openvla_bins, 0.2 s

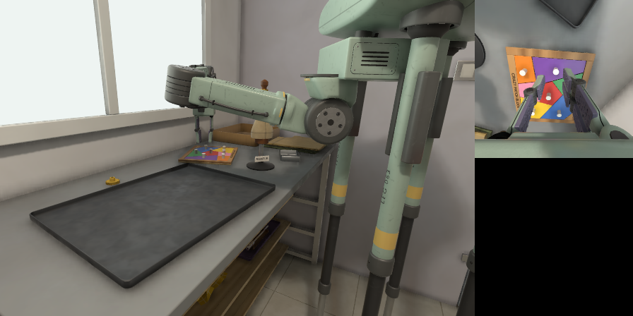R -134 -83 1086, -3 96 28, -100 -4 3, 32. Base. Camera 319, 2 -96 -27

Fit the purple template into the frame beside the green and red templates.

140 109 109 128 128 128 68 128 128 128
